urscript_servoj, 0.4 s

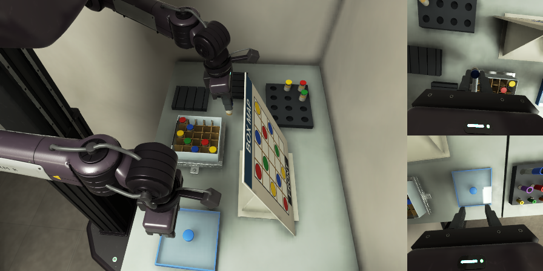R joints -34 -1 1 122 -2 -88 0, 276 -228 142, -1 0 -100, -1 -100 0, 46. L joints -15 15 -23 107 -6 -77 33, 373 130 116, 20 0 -98, 0 -100 0, 19. Torso joints 945. Base. Camera 392 -420 708, -11 58 -80, 99 11 -5
servoj([-0.5998, -0.0201, 0.0256, 2.1269, -0.0294, -1.5312, 0.0047]) # right
rq_move(149) # right
servoj([-0.2665, 0.2553, -0.4085, 1.8694, -0.1047, -1.3384, 0.5787]) # left
rq_move(210) # left
set_torso([0.945])
set_base([0.000, 0.000, 0.0000])

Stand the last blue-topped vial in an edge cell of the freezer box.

servoj([-0.6018, -0.0196, 0.0251, 2.1290, -0.0293, -1.5309, 0.0052]) # right
servoj([-0.1601, 0.3368, -0.7420, 1.8637, 0.0618, -1.3722, 0.7398]) # left
rq_move(221) # left
